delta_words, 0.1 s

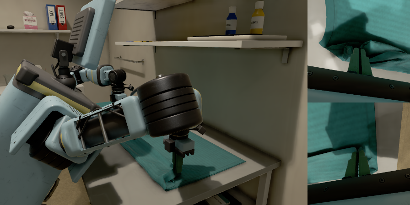R 79 416 646, -1 100 0, 50 1 -86, 4. L -185 375 1100, 1 100 0, 50 0 -87, 2. Base. Camera 1236, 0 27 96, 100 0 0

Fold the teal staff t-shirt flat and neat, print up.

R right 7 down 5 near 1 tipaway 0 close 2 L right 4 up 16 near 11 tipaway 0 close 2
